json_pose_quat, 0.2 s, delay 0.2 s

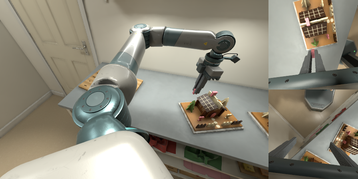R 601 -25 300, 0 0 -100, 0 100 0, 128. L 564 369 180, -1 0 -100, -35 -94 0, 11. Base. Head 69 43. Camera 86 80 599, 26 68 -68, 93 -36 0
{"right": {"position": [0.601, -0.025, 0.300], "rotation": [0.001, -0.001, -1.000, 0.001], "gripper": 0.128}, "left": {"position": [0.564, 0.369, 0.180], "rotation": [0.001, 0.984, -0.179, -0.007], "gripper": 0.011}, "base": [0.000, 0.000, 0.000], "head": [1.205, 0.751]}

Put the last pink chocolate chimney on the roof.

{"right": {"rotation": [0.000, -0.001, -1.000, 0.000]}, "left": {"position": [0.648, 0.298, 0.194], "rotation": [-0.001, 0.991, -0.137, -0.002], "gripper": 0.007}}
